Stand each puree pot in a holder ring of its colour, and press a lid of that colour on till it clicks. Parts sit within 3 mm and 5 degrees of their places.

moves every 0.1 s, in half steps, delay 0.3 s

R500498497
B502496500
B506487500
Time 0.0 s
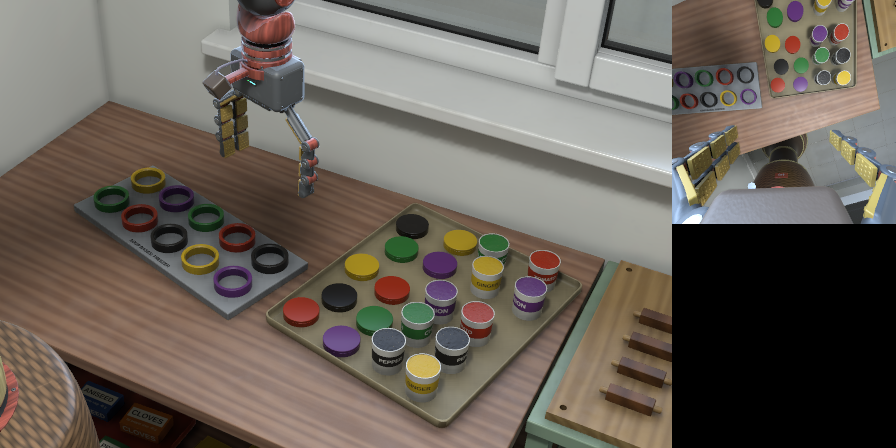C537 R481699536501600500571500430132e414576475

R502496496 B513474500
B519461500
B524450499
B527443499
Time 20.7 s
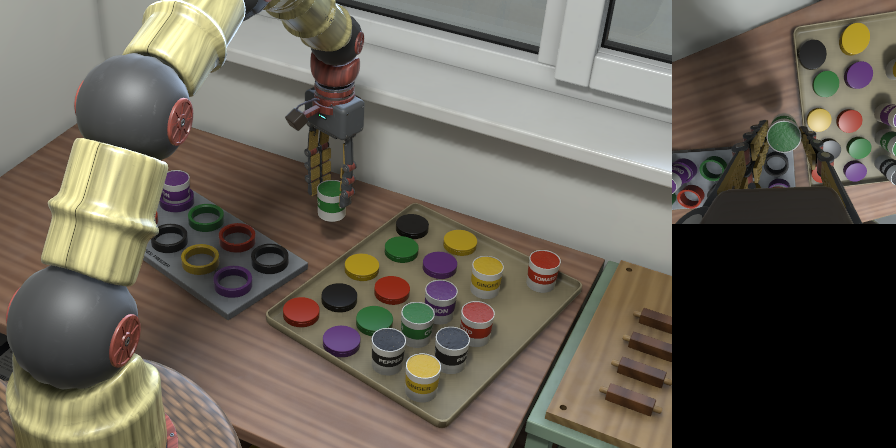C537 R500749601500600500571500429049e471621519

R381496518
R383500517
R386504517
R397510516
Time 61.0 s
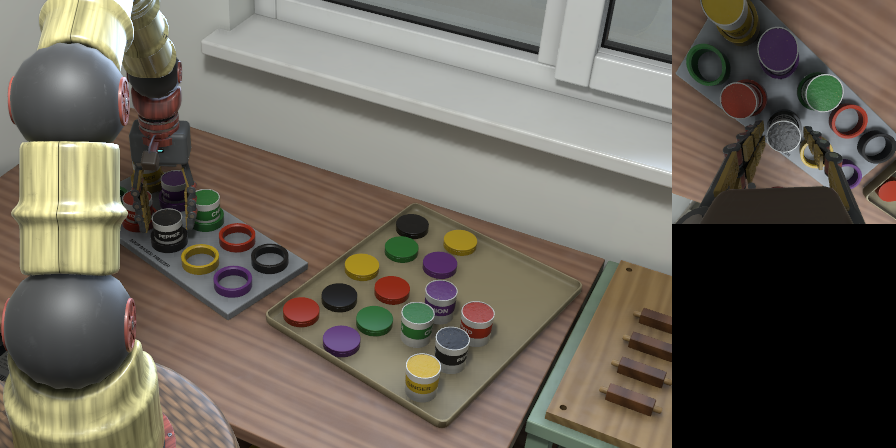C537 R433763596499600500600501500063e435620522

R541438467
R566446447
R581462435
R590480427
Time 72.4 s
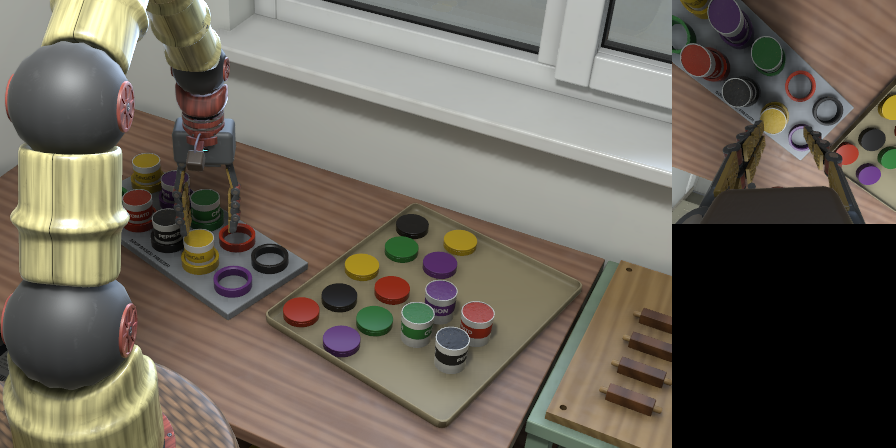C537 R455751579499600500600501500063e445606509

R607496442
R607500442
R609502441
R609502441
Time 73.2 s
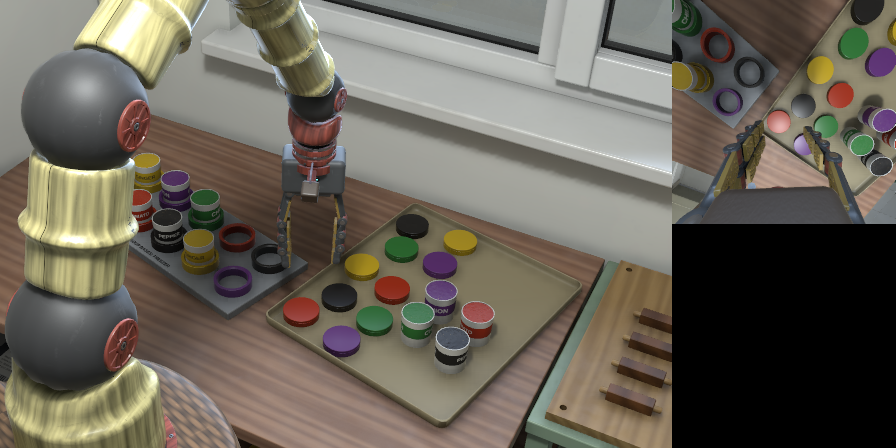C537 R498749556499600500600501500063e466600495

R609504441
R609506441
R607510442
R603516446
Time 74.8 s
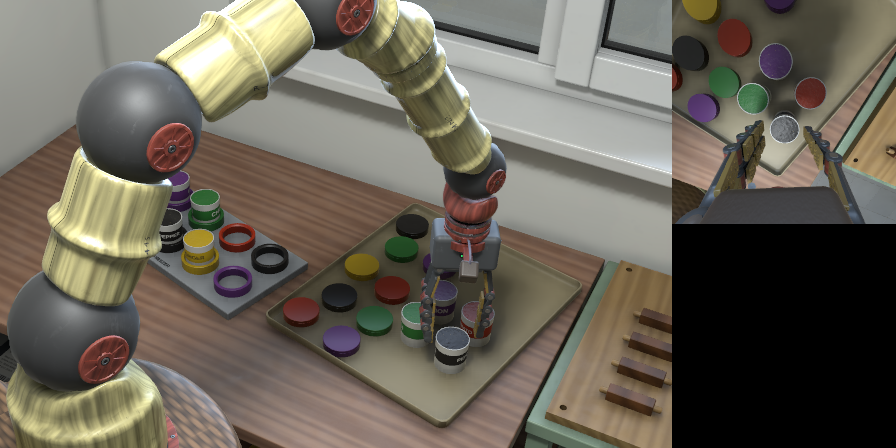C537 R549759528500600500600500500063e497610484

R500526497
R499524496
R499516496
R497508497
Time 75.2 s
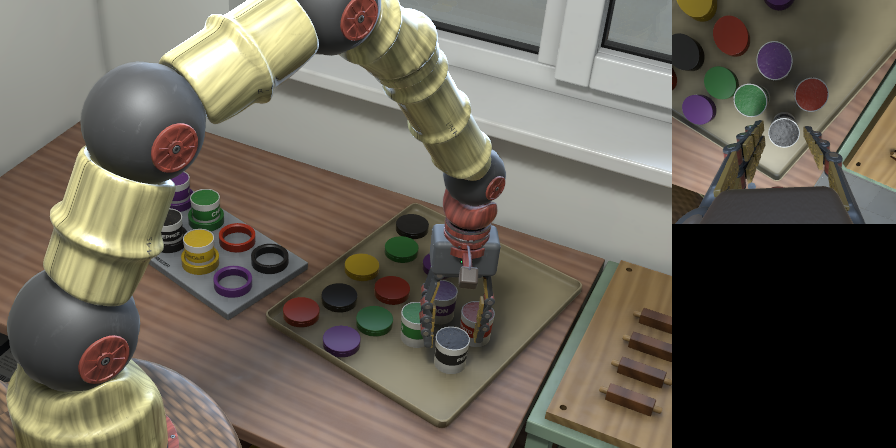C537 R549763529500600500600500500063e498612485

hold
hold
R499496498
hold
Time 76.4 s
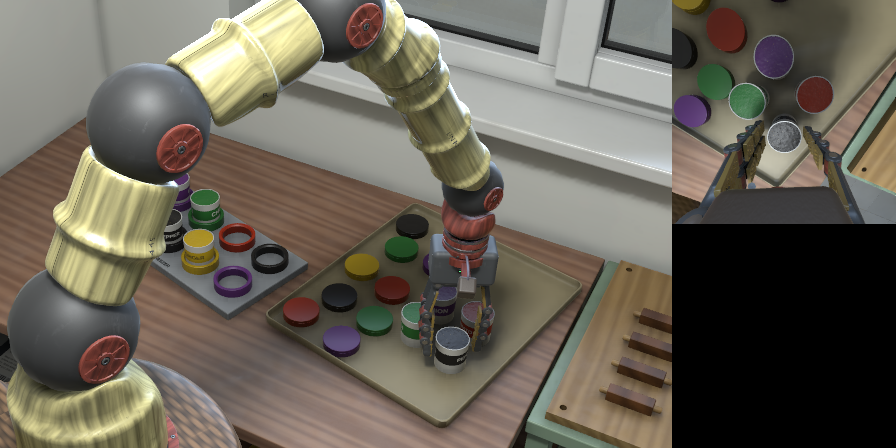C537 R549766528500600500600500500060e499615486

R500488497
R500470497
R500442500
R497418500
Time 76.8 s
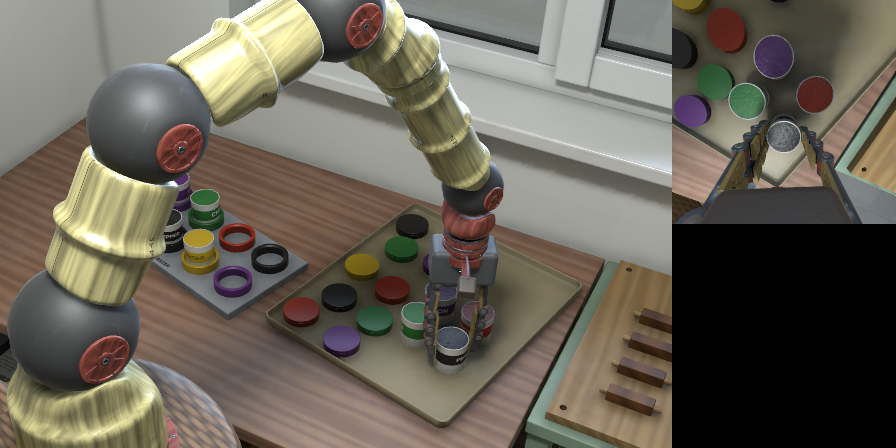C537 R549766528500600500600500500049e499615486

R480412513
R451426534
R424450556498502501500
R412472566498504501500
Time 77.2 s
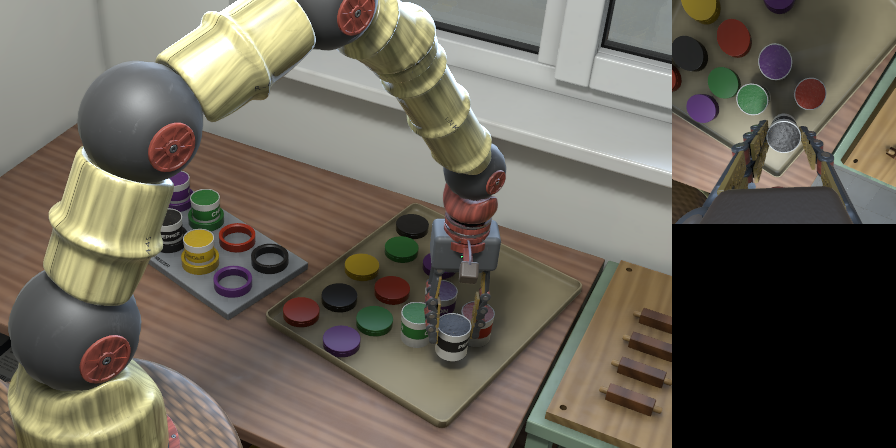C537 R549757528500600500600500500049e496609484

R407488567
R407494567501504502500
R407496567
R407498567503504500500
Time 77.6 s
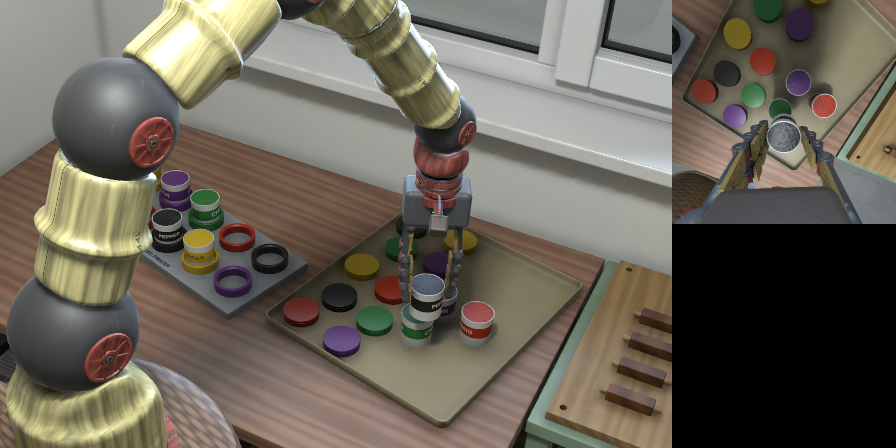C537 R536747538500600499600500498049e486602486

R407502567
R407502567501502502500
R407502567501502502500
R407504567501504502500
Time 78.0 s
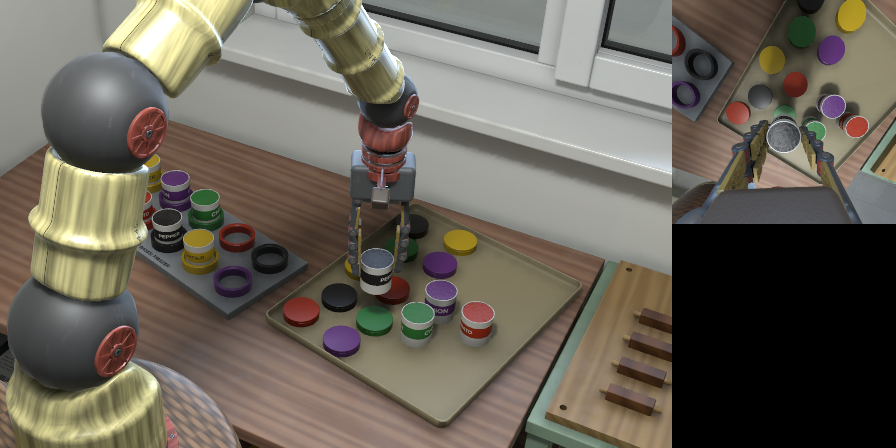C537 R518747552500600499600500496049e477602492

R408508564
R409510565501504502500
R414512562
R423518554501504502500
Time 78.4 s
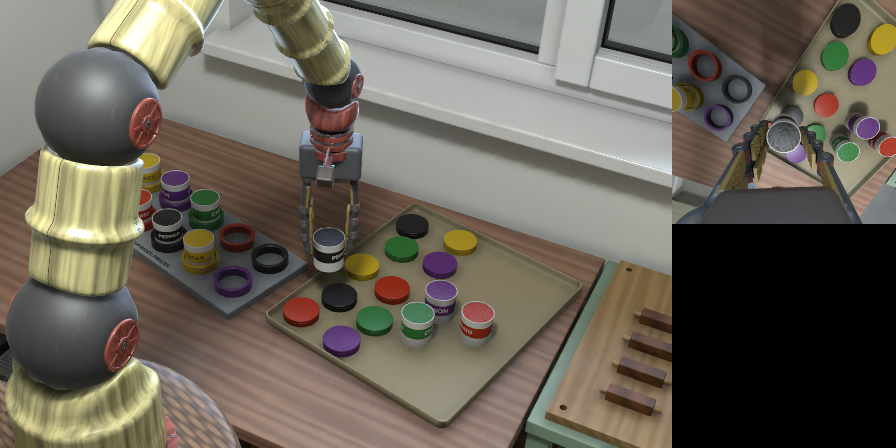C537 R500748566500600499600500494049e468604500

R441522542
R461526528
R480522513
R493516503
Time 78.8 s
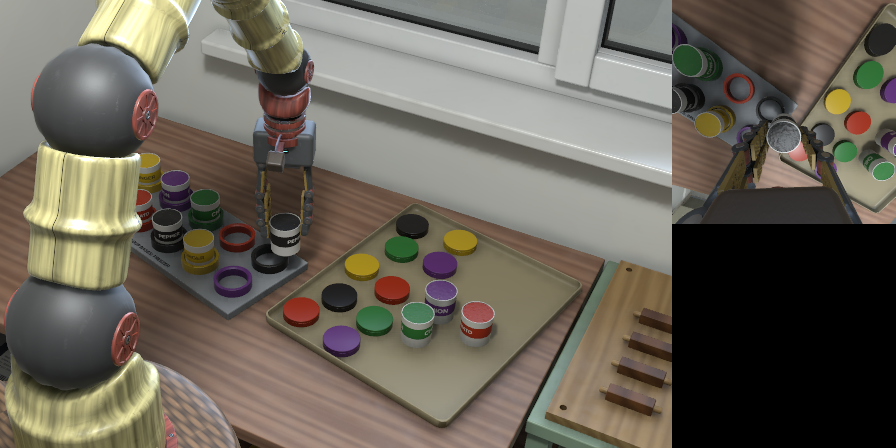C537 R484751578500600499600500492049e460608508

R497506497
R499500496502500499500
hold
hold
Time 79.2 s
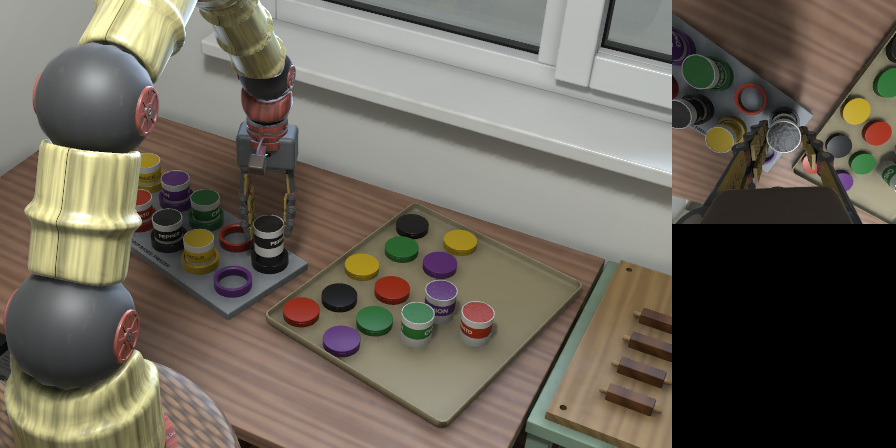C537 R477756584500600499600500491049e458612513

hold
R502504499
R502512499501500502500
R502522499
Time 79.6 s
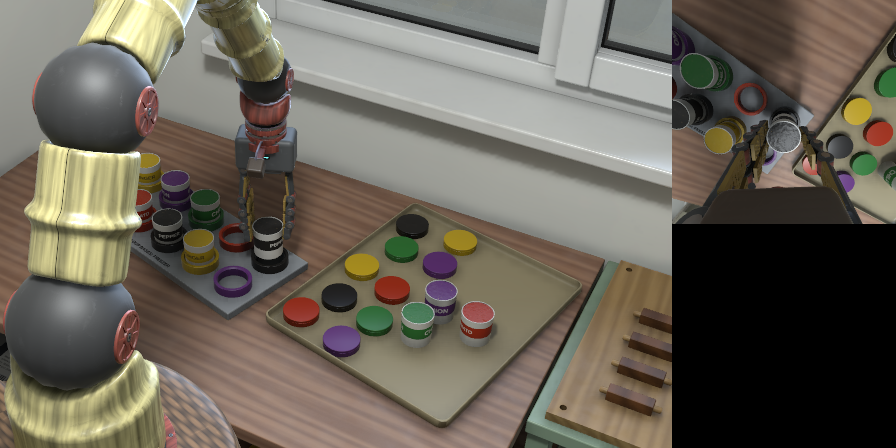C537 R477757584500600500600500491049e458612513

R502524499
R500522497
R499518496
R500504497
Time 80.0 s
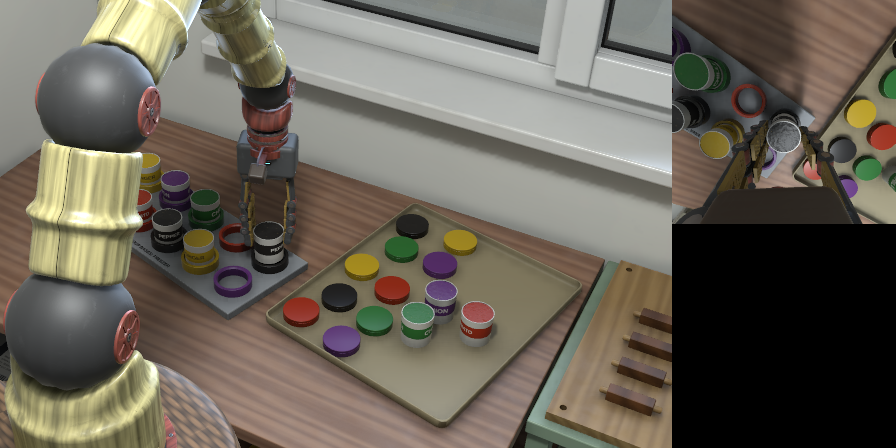C537 R477760584499600500600501491049e458614514

hold
hold
R500496497
hold
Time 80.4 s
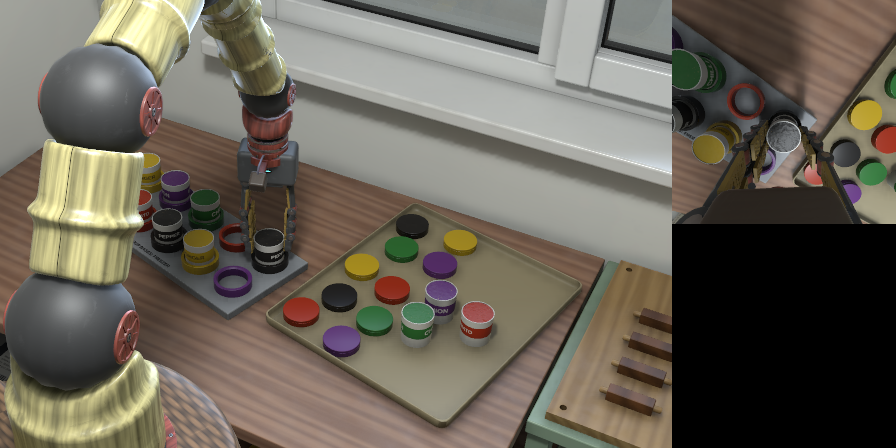C537 R477763584500600500600500491049e459617515

hold
hold
hold
hold
hold
hold
R500496497500500500514
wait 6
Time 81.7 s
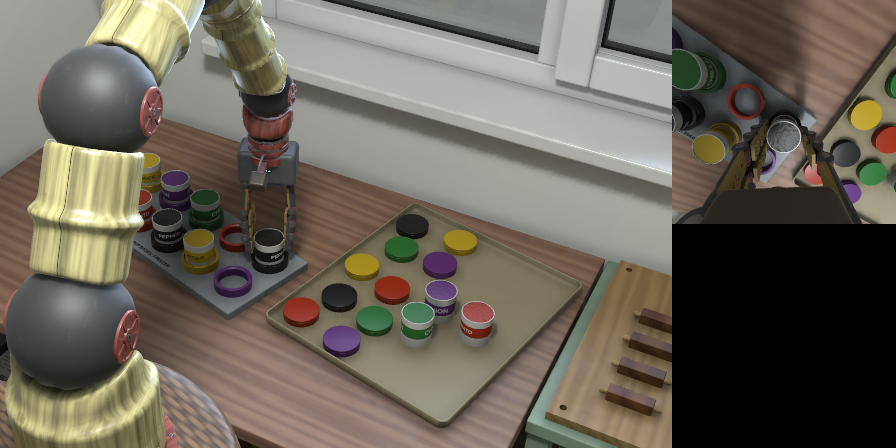C537 R477763584499600500600501491049e459617515

hold
R500492497
R500478497
R505460496
R522442490
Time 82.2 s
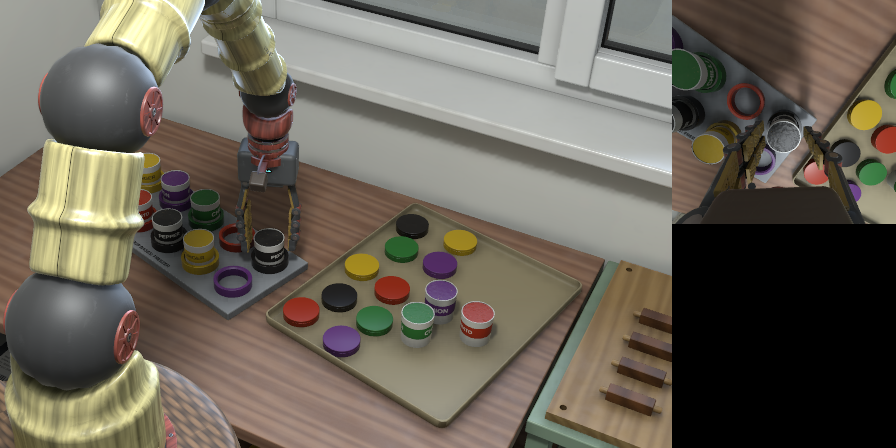C537 R477763584499600500600501491063e459617515

R547436478
R576450467
R597472461
R607490455
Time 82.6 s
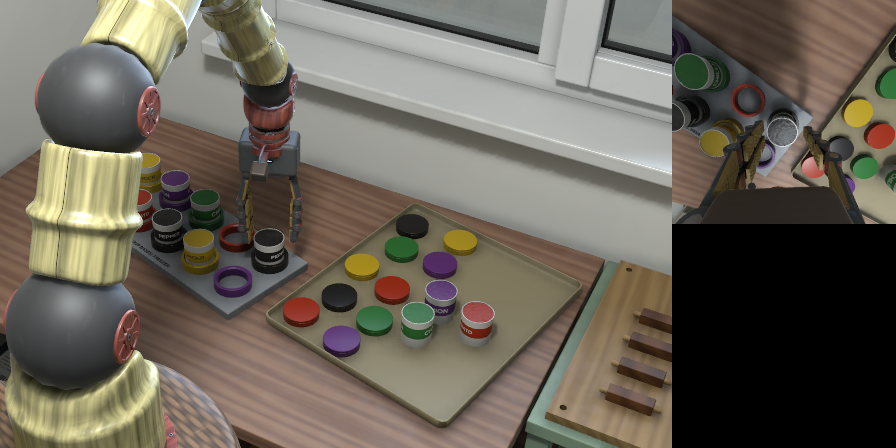C537 R478757583500600500600500491063e459613512

R609496456
R609498456
R607500455
R607500455
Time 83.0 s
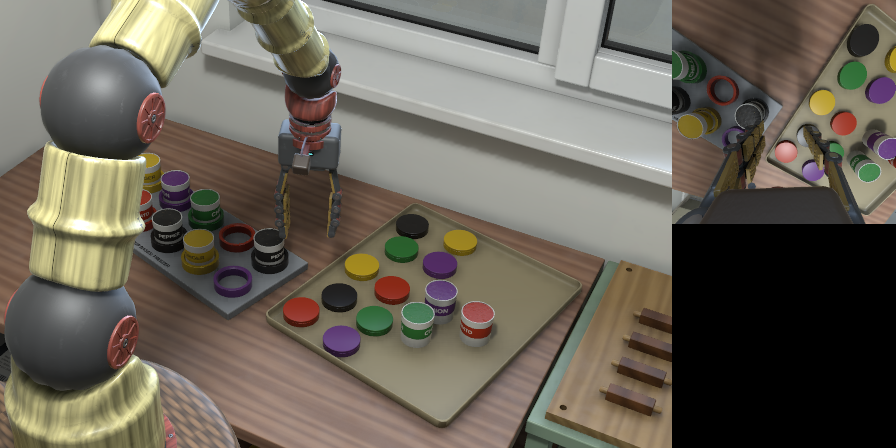C537 R493751577499600500600501491063e467609506

R607500455
R609504456
R606508456
R595514462
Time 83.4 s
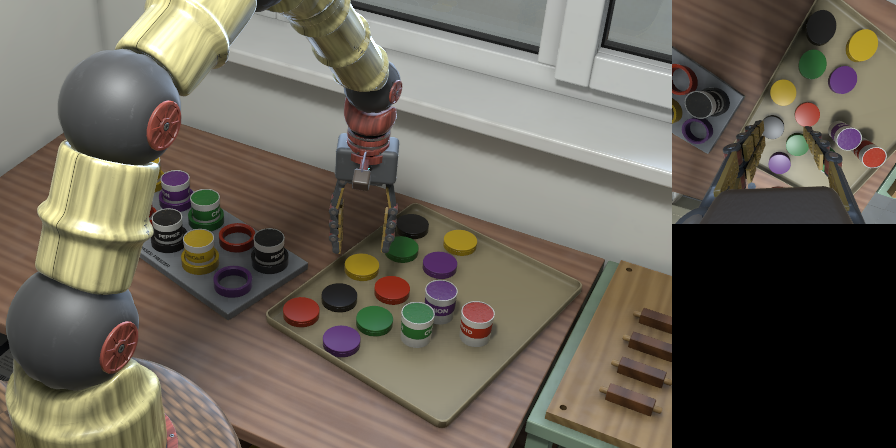C537 R518751568499600500600501491063e478610502

R579518467
R555524476
R533526484
R514520492
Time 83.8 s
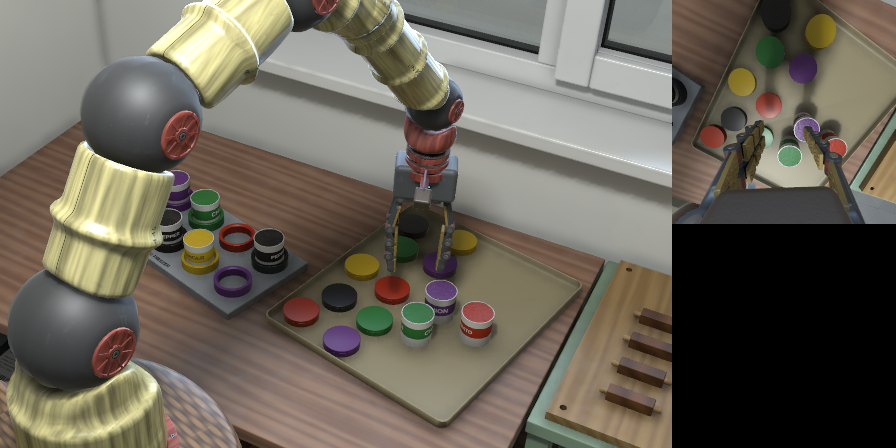C537 R539753559499600500600501491063e490614498

R503512495
hold
R499498498
hold
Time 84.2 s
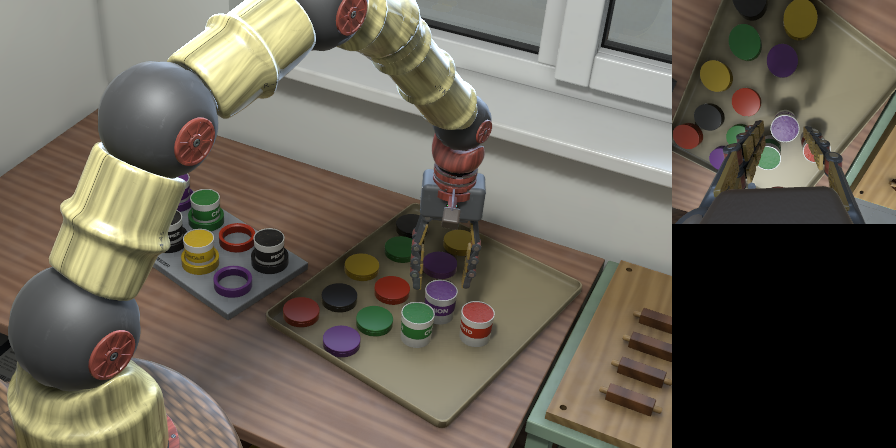C537 R547759556499600500600501491063e495618498

hold
R500498497
R500504497
R500514497
R500522497
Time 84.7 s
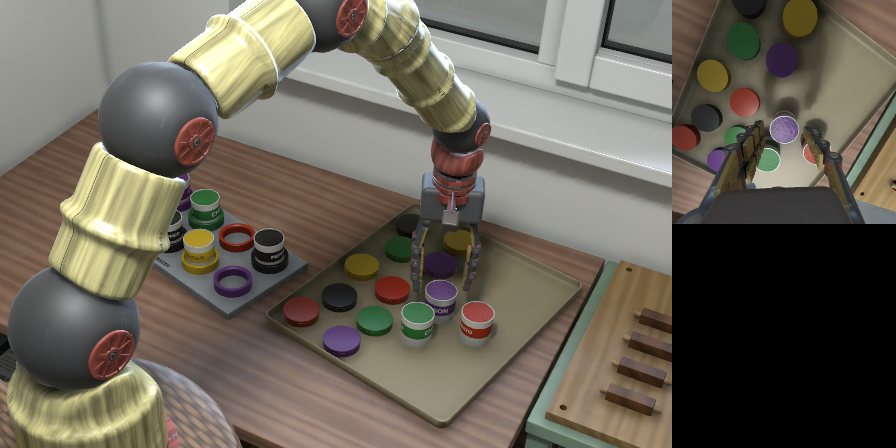C537 R547759556500600500600500491063e495619499

R500526497
R500522497
R497516497
R497506497
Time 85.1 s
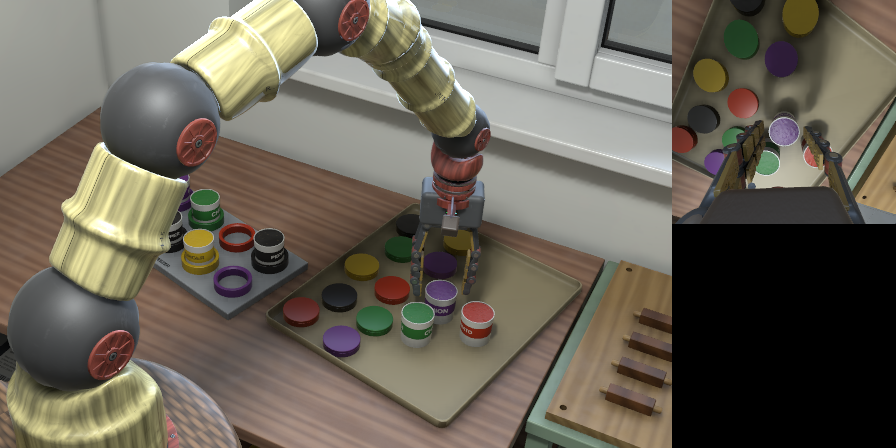C537 R547762556500600500600500491063e496621499

hold
R500496497
hold
hold
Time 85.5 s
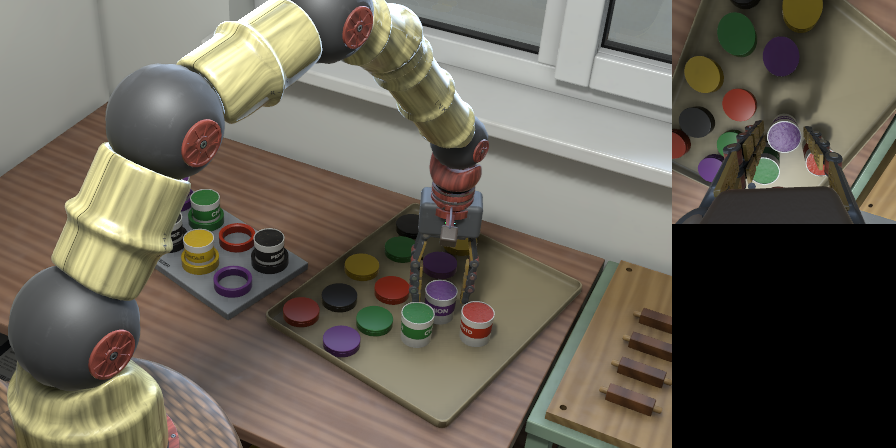C537 R547766556500600500600500491063e497623500

R500496497500500500483
hold
hold
hold
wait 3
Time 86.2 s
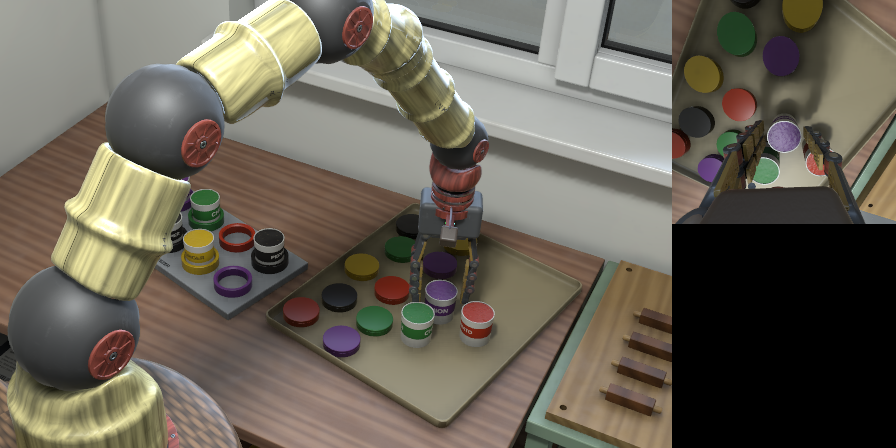C537 R547766556500600500600500491061e497623500

hold
R500488497
R500468497
R496440498
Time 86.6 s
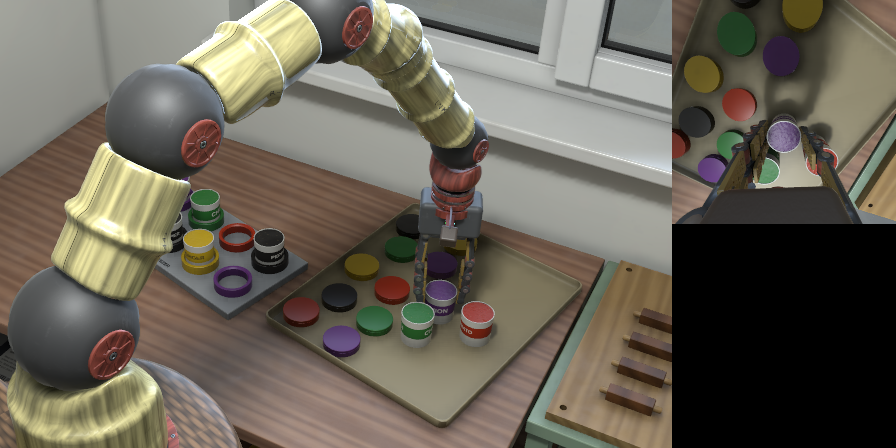C537 R547766556500600500600500491049e497623500

R487414500
R461410503
R427422508500498500500
R398446513498496501500
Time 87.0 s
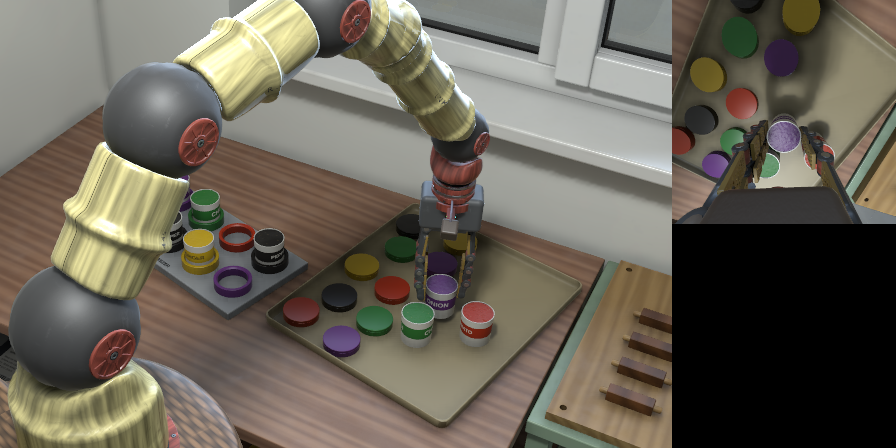C537 R547761556500600500600500491049e495620499

R384466516498496501500
R380482514498496501500
R380492514501496502500
R379496512501496502500
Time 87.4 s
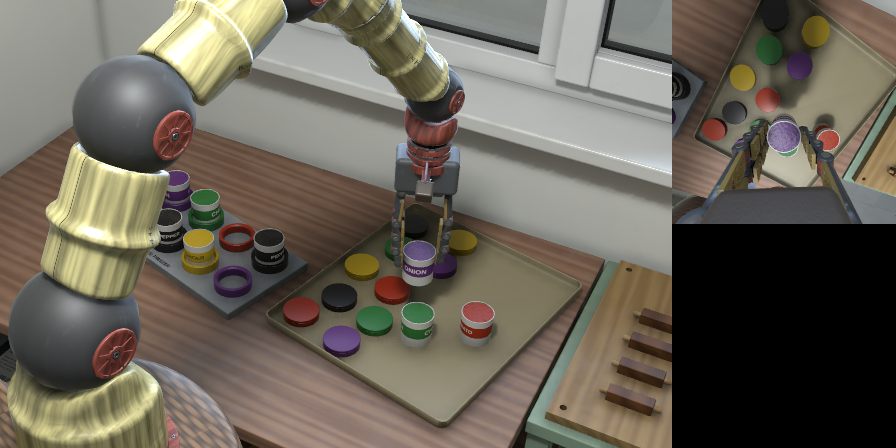C537 R534746558501600500600499492049e485608495

R378500514501496502500
R378502514500496503500
R378506514500496503500
R378510514500496503500
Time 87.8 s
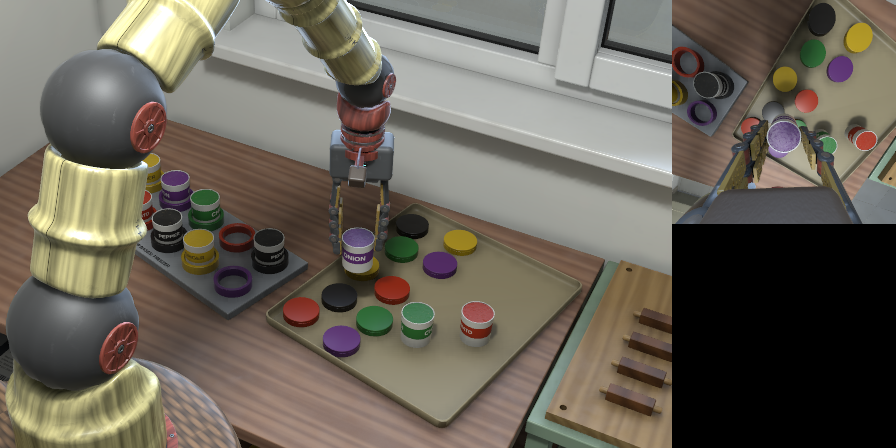C537 R510745561501600500600499495049e472602496

R379514515501496502500
R388518513501496502500
R402526509
R425532506
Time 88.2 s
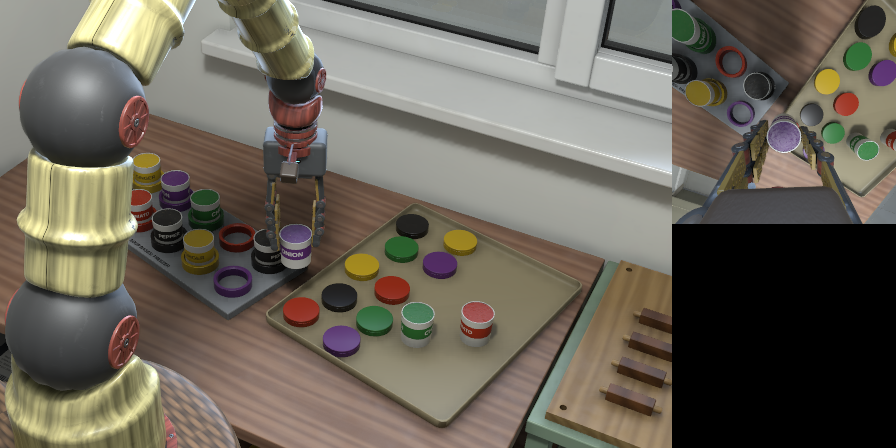C537 R486746565500600500600500497049e461600498

R453536505501498502500
R476530502
R492520499
R497508497
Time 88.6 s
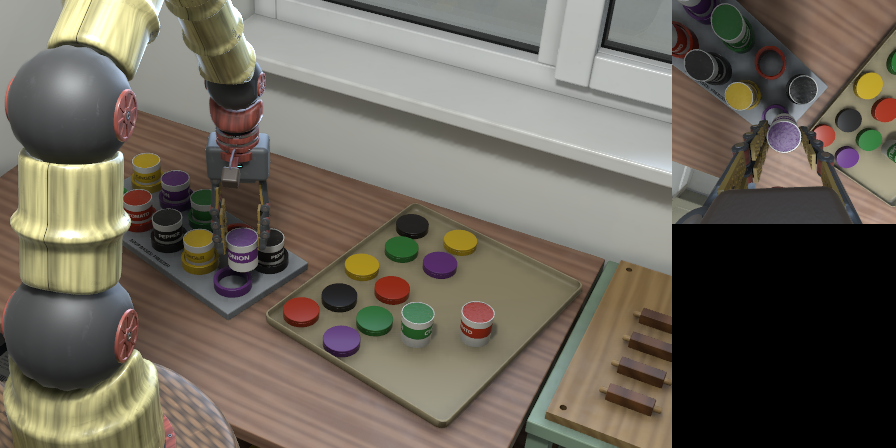C537 R466752568500600500600500499049e451602502

hold
hold
hold
hold
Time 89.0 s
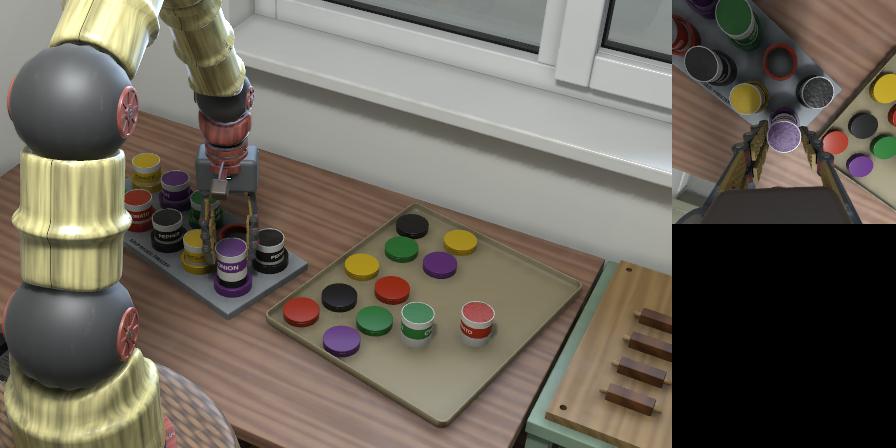C537 R463757569500600500600500500049e451605505

R500504497
R502512499
R500522497
R500526500
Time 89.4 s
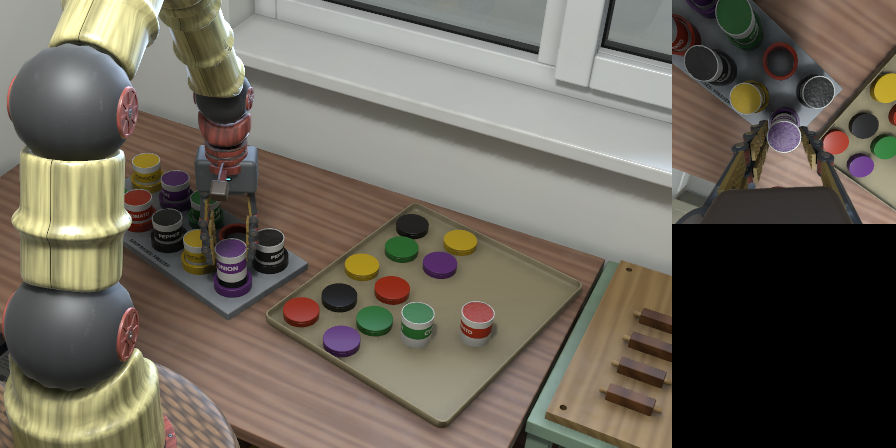C537 R462757569500600500600500500049e450605505

R500522497
R500514497
R500504497
hold
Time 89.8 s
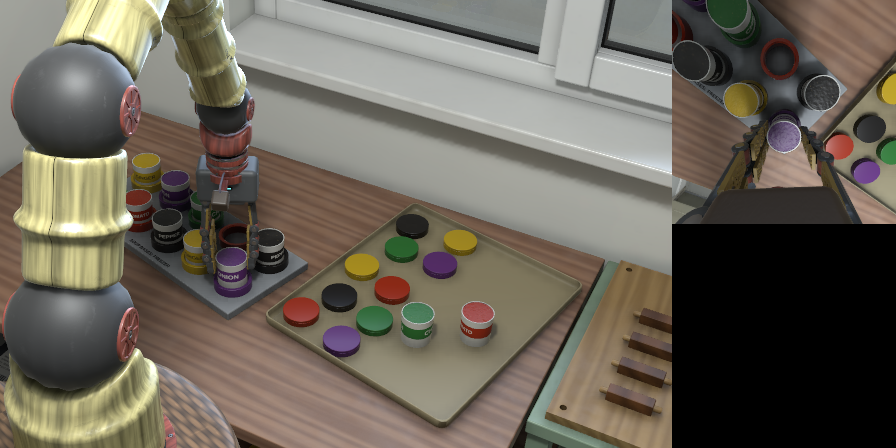C537 R463762569500600500600500500049e451608507

R499502498500500500500
hold
hold
R500496497
